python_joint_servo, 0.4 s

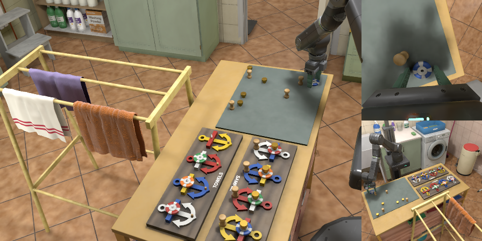R joints 47 58 78 0 44 -28, 391 -446 20, 0 0 -100, -32 -95 0, 62. Torso joints 538. Base. Camera 199 1127 1109, 39 -67 -64, -90 -41 -12
arm.servo_j([0.815, 1.009, 1.368, -0.001, 0.766, -0.489])
arm.gripper.move(0.062)
torso.move(0.538)
base.move(0.000, 0.000, 0.000)

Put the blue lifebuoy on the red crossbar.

arm.servo_j([0.816, 1.009, 1.365, -0.001, 0.770, -0.490])
arm.gripper.move(0.043)
